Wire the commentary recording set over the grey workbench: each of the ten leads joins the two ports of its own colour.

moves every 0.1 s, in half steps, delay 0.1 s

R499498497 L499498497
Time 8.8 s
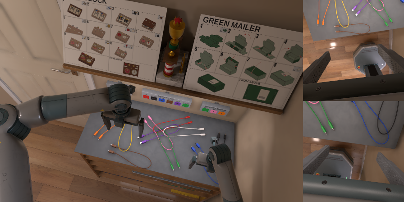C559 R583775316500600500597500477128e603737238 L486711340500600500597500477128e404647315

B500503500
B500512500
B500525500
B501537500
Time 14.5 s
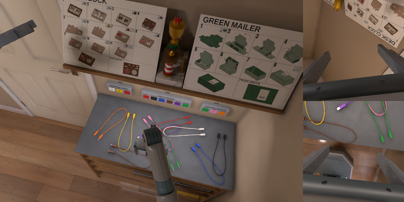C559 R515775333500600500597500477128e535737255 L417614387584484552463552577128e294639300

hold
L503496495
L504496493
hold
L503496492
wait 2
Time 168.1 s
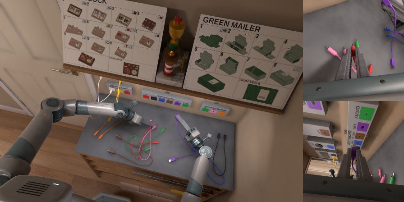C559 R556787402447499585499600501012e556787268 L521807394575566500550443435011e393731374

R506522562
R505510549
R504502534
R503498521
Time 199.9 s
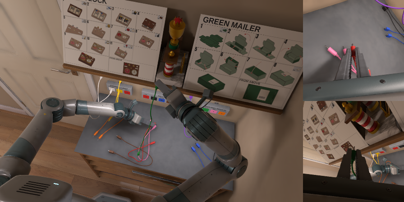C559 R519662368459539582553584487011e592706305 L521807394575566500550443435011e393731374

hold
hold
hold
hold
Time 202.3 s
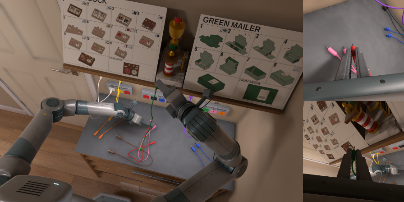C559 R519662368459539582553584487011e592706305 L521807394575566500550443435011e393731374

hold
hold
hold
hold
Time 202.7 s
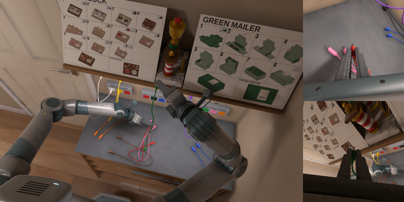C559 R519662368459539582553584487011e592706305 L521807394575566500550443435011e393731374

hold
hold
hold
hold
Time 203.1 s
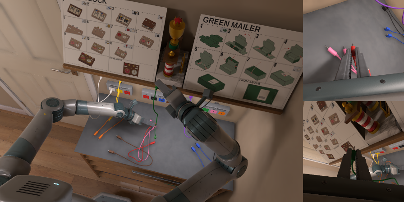C559 R519662368459539582553584487011e592706305 L521807394575566500550443435011e393731374

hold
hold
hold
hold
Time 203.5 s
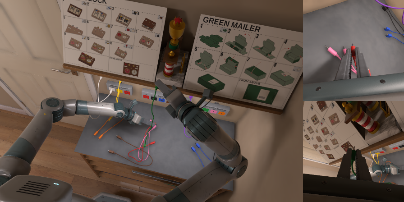C559 R519662368459539582553584487011e592706305 L521807394575566500550443435011e393731374

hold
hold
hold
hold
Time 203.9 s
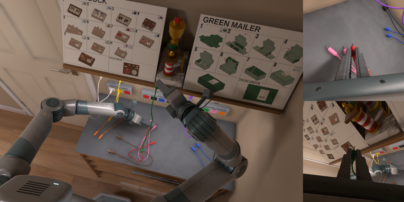C559 R519662368459539582553584487011e592706305 L521807394575566500550443435011e393731374

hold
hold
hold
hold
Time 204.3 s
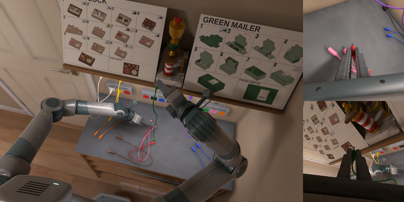C559 R519662368459539582553584487011e592706305 L521807394575566500550443435011e393731374

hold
R498498496
R502500497501500503500
R509502497
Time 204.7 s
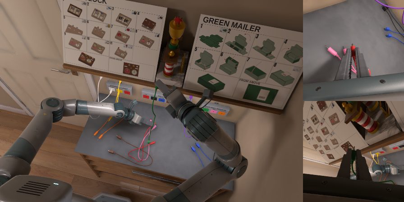C559 R519662368459539582552584487011e592706304 L521807394575566500550443435011e393731374

R518504495501500506500
R526510493503498507500e511542473
R539526492e515562460
R549548492502500504500
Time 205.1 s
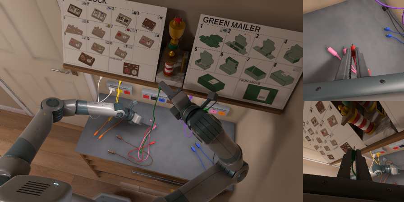C559 R525665367456536583549586489011e594712300 L521807394575566500550443435011e393731374

R554566491
R554578488
R549582485
R544586484
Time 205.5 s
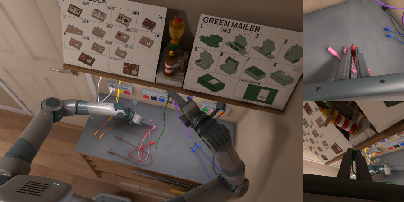C559 R534677366456535583549587489011e597726285 L521807394575566500550443435011e393731374

R541588482e496588420
R539590478e487590422
R540594476e479594423
R542596477e472592423
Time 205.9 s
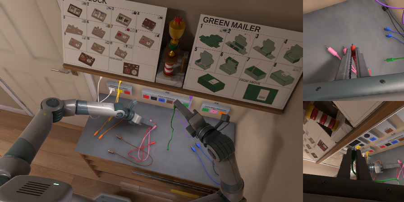C559 R541693362456535583549587489011e596742271 L521807394575566500550443435011e393731374

R546600482e464594428
R551604486e457590431
R553608492e451588436
R556612499e446582440
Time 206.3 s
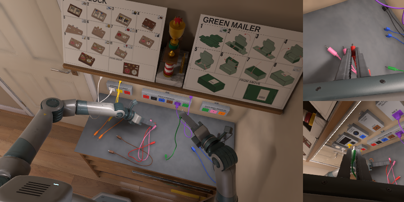C559 R550712360456535583548587489011e589758258 L521807394575566500550443435011e393731374

R553616507e444576450
R548620515
R539620524
R534620532
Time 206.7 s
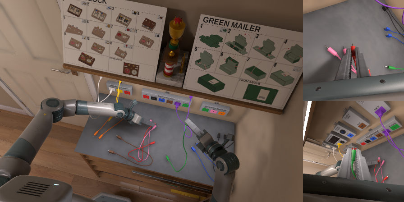C559 R559732362456535583548587489011e579771250 L521807394575566500550443435011e393731374

R524622540
R517620547e448546506
R510618557e449542521
R507614565e453536534
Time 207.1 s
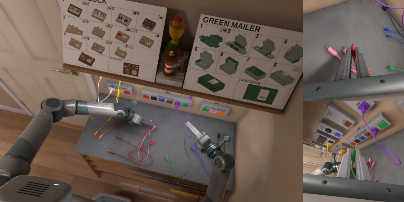C559 R564754371456535583548587489011e570779249 L521807394575566500550443435011e393731374

R507610572
R509606576
R510600582
R513592588
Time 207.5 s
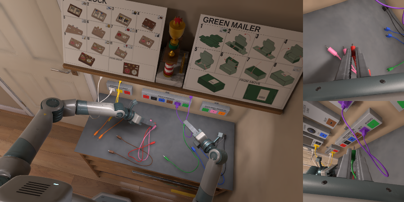C559 R566776386456535583548587489011e563784257 L521807394575566500550443435011e393731374

R514580591
R516566590
R515550585
R515534578
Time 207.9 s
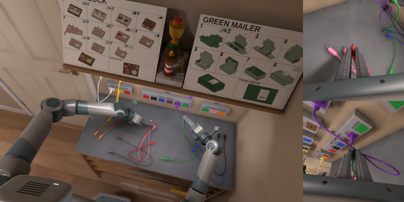C559 R568787400456535583548587489011e560783270 L521807394575566500550443435011e393731374

R513520564
R510510550
R508502534
R504498522
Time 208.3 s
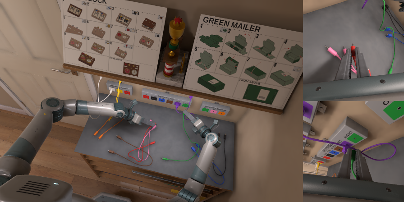C559 R570790410456535583549587489011e560780280 L521807394575566500550443435011e393731374

hold
hold
hold
hold
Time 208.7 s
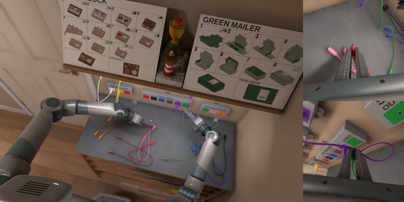C559 R571790411457535583549587488011e560780281 L521807394575566500550443435011e393731374

R498498499
hold
R498496503
R499496509503502499500
R500496514503504499500
R501496517
R502496518
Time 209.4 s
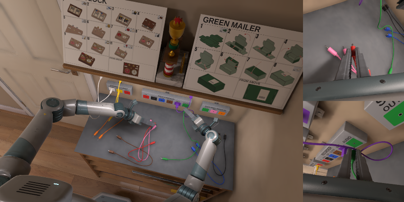C559 R571790413458535584549587489011e559780283 L521807394575566500550443435011e393731374

R502496518
R502498518
R505496518501502498500
R505496521503504499500
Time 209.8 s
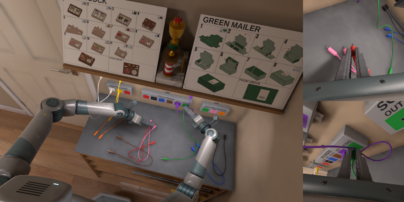C559 R571790416457535584548587489011e559778286 L521806393575566500550443435011e393731374

R507498522
R506498523503506499500
R508498527
R509498530
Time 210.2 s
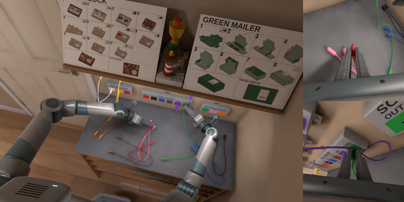C559 R572790417457534583548587489011e559777288 L521806393576566500550443435011e393731374

hold
hold
hold
R503498514
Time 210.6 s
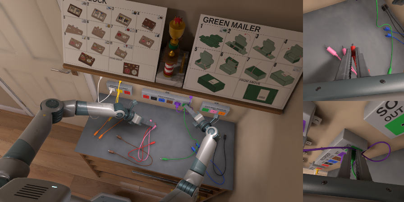C559 R572790418457534583548587489011e559777289 L521806393576566500550443435011e393731374

R501498506501504498500
R500498500
R498498496501502498500
hold
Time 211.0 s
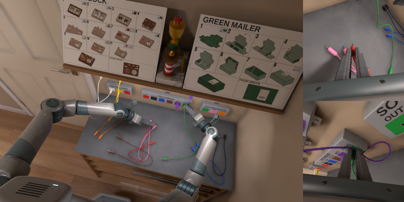C559 R572790418458534584548587489011e559777288 L521807394575566500550443435011e393731374

hold
hold
hold
R497498498500500500510
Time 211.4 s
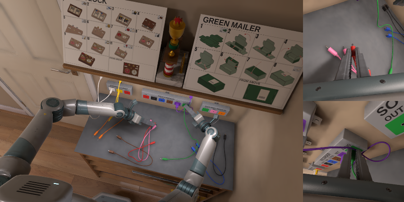C559 R572790418458534584549587489011e559778287 L521807394575566500550443435011e393731374

R497498498500500500509
hold
hold
hold
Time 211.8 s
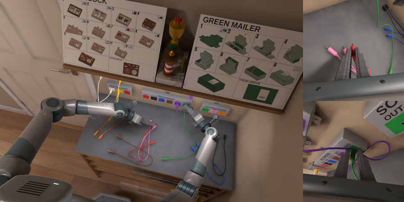C559 R572790418458534584548587489020e559778287 L521807394575566500550443435011e393731374

hold
R498496496
R497496493
R497496493500500500490
R497496493500500500490
R498496496500500500490
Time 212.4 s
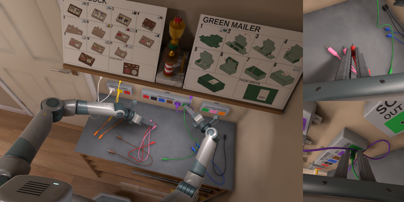C559 R572790417458534584548587489012e559778286 L521807394575566500550443435011e393731374

R497498498500500500494
R497498498501500498494
R497498498501500498494
R499498502501502498500
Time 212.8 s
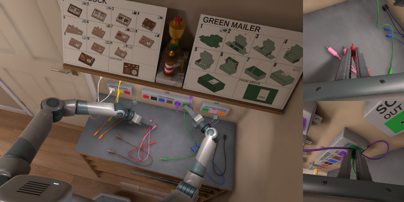C559 R572790417458534584549587489011e559778286 L521807394575566500550443435011e393731374

R501496510503506499500
R502496518
R505496525503504499500
R505496528500502500500
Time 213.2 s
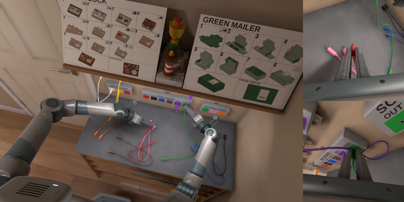C559 R572790417459534584549587489011e559778287 L521806393575566500550443435011e393731374

hold
hold
R506496523504506498500
hold
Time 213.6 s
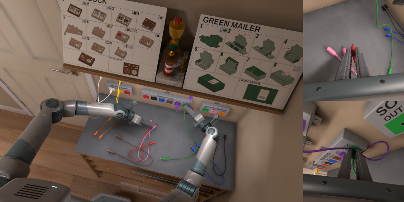C559 R572790418457535583548587489011e560777288 L521806393575566500550443435011e393731374

hold
hold
R502498516
R500498507503504499500
R497498501
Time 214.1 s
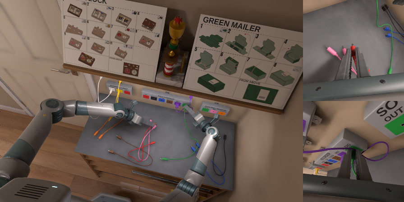C559 R572790418457535583548587489011e560777288 L521806393575566500550443435011e393731374

R497498498
R495498497
hold
hold
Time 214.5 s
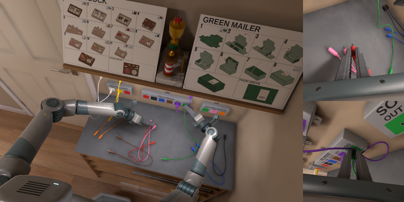C559 R572790418458534584548587489011e559778287 L521807394575566500550443435011e393731374

hold
R497498498500498500524
hold
hold
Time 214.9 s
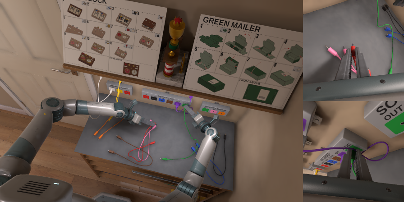C559 R572790418458534584548587489031e559778287 L521807394575566500550443435011e393731374

hold
R502492487
R511484466
R517478442499498497500
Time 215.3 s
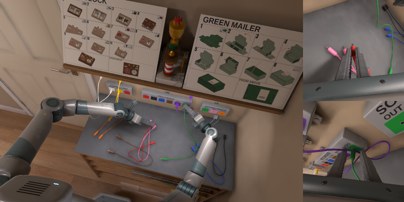C559 R572790417458534584548587489035e560778285 L521807394575566500550443435011e393731374

R519476426503494492500
R508480416503488485500
R495486410504482479500e520506438
R485490408506476473500
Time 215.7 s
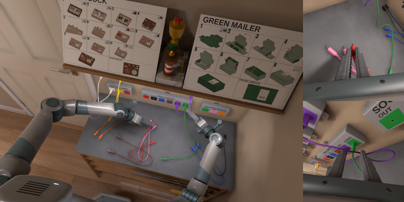C559 R575787404456536583554584492035e564780273 L521807393575566500550443435011e393731374

R477496405508470470500
R475498404508468467500
R475498401508466467500
R472498402508466470495
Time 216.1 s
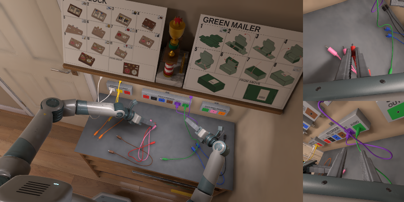C559 R572786388450541576569572506035e568780261 L521807394575566500550443435011e393731374

R472498402508466470500
R469500402508464470500
R469500402510464471500
R468502401509462472500
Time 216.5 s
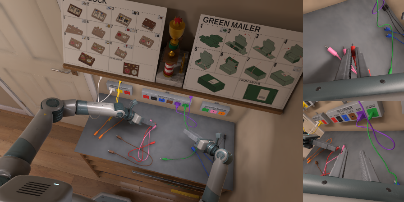C559 R567786370444548568578557524030e572777248 L521807394575566500550443435011e393731374

R468502401511464473500
R465502402511462473500e509488443
R463502401509462475500e508488445
R460502401508460477500e507486447
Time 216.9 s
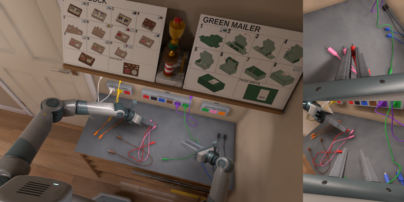C559 R562787353439554558579542545030e574775237 L521807394575566500550443435011e393731374

R460504401508460477500
R458508402510460478500
R458510402512460479500
R453514406511458481500
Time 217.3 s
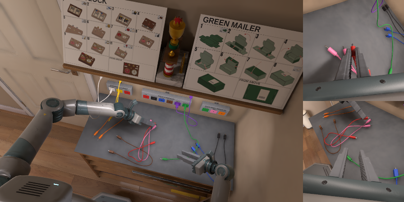C559 R555788336435560546571528565030e574773226 L521807394575566500550443435011e393731374

R448516409509458482500
R445526427508458484500
R445536449510458485500
R453542483510456485500e503508531
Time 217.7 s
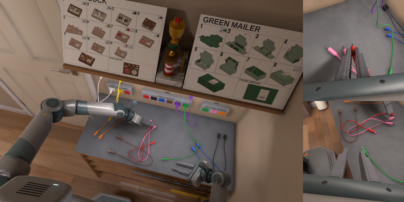C559 R545793321431565532553515584030e574771219 L521806393575566500550443435011e393731374

R467546521511456488500
R483546551511456488500
R497544573509456489500
R504536580509456489500
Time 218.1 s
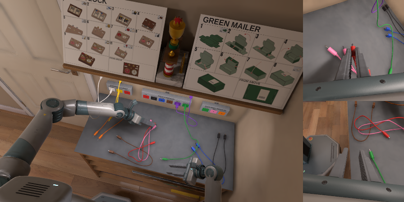C559 R541801326429568519532507594030e576773233 L521807394575566500550443435011e393731374

R510530582510458492500
R510524572509464494500e519482616
R509516554505474496500e519478587
R508510532504484498500e514482555
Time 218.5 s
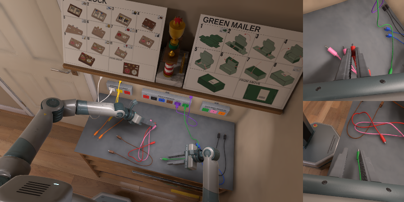C559 R543806339429570505508501600030e579770254 L521807394575566500550443435011e393731374

R504502515
hold
hold
hold
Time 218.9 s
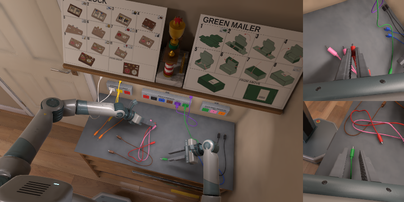C559 R544807342429570502503500600030e580769257 L521806394575566500550443435011e393731374

R482512498499506497500
R471526497499510497500
R467538495
R478540497501506498500
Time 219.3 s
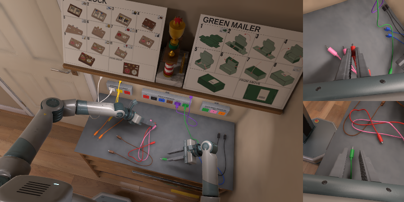C559 R541810342430571504506500600030e578772255 L521807394575566500550443435011e393731374

R487540498
R491538499500502500500
R494530498
R494520498
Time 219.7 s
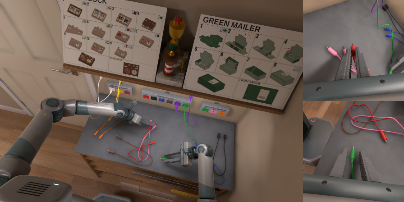C559 R539818342430571505508500600030e576774254 L521807394575566500550443435011e393731374

hold
hold
hold
R498500499500500500470
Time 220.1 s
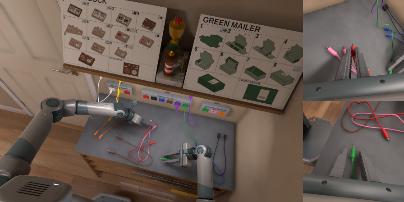C559 R539819342430571506508500600030e575774254 L521807394575566500550443435011e393731374

hold
hold
hold
hold
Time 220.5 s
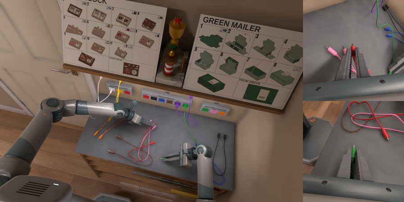C559 R539819342430571506508500600012e575774254 L521807394575566500550443435011e393731374

hold
hold
R498476496500502500500
R499450494498506499500
R503430488501514498500
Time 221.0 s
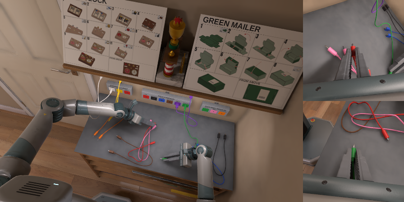C559 R539816342430571506509500600012e576774253 L521807394575566500550443435011e393731374

R511426483500522500500
R524434485500534500500
R541440493499542502500
R554448510499546502500e507488454
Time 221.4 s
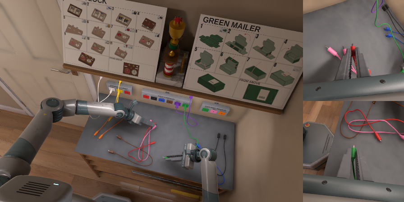C559 R543805340433571519527500596012e580770243 L521806393575566500550443435011e393731374

R564456523500546500500
R566464537500546500500
R569470544500548500500
R570472550500548500500
